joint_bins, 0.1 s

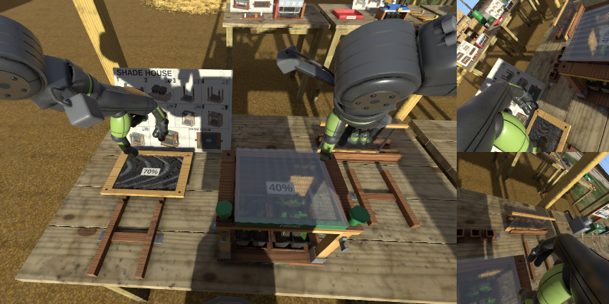R joints 138 38 -116 129 91 -93 121, 389 -186 316, -2 0 -100, 76 -65 -1, 44, tips 15 17 124, 23 76 125, 6 77 126, -10 40 66, -22 39 60. L joints 148 60 -130 132 98 -52 32, 384 175 318, 2 3 -100, -81 58 1, 44, tips 16 -17 124, 24 -76 125, 6 -76 125, -10 -40 66, -21 -39 60. Torso joints 461. Base. Head 2 48. Camera 102 3 608, 67 3 -74, 4 -100 0

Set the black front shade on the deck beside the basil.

128 128 128 128 128 128 128 117 128 128 128 128 128 128 128 128 128 128 128 128 128 128 128 128 128 128 128 128 128 128 117 128 128 128 128 128 128 128 128 128 128 128 128 128 128 128 128 139 109 128 128 128
